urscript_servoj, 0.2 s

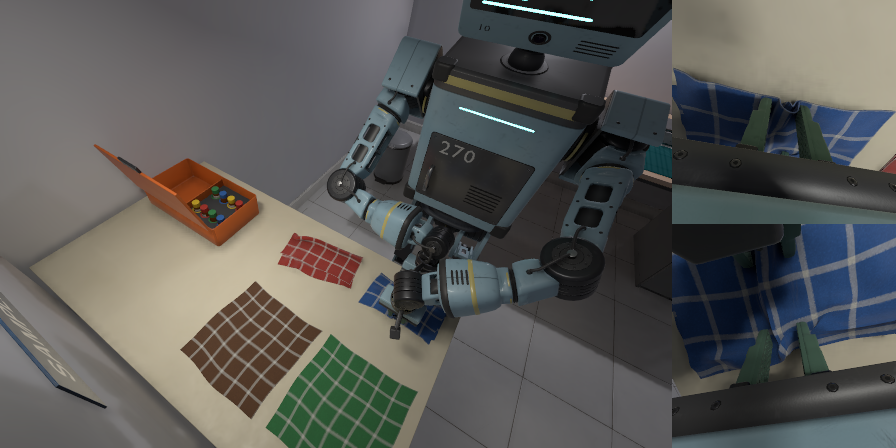R joints 51 12 -85 103 30 -93 87, 322 8 16, 25 -2 -97, -2 -100 1, 29. L joints 82 4 -113 69 -85 67 63, 407 4 16, -19 0 -98, -3 -100 1, 28. Torso joints 518. Base. Camera 855 31 831, -58 -33 -74, -54 84 6
servoj([0.8864, 0.2181, -1.4895, 1.7912, 0.5294, -1.6301, 1.5171]) # right
rq_move(189) # right
servoj([1.4364, 0.0714, -1.9673, 1.1987, -1.4806, 1.1723, 1.0957]) # left
rq_move(189) # left
set_torso([0.518])
set_base([0.000, 0.000, 0.0000])

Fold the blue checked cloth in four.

servoj([0.8855, 0.2179, -1.4918, 1.7862, 0.5267, -1.6246, 1.5160]) # right
servoj([1.4332, 0.0696, -1.9682, 1.1912, -1.4793, 1.1739, 1.0906]) # left
rq_move(190) # left
